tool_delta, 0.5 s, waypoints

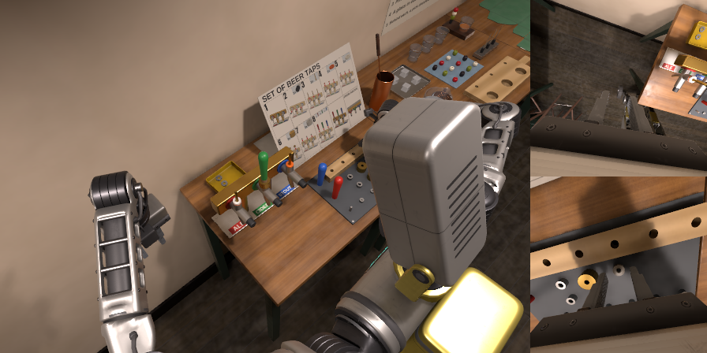R 357 1018 787, 0 100 0, 78 0 62, 40. L -255 700 311, 0 100 0, 72 0 70, 34. Base. Camera 1052, -2 82 57, 100 3 0

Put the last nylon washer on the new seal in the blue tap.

R500499521 L500500500
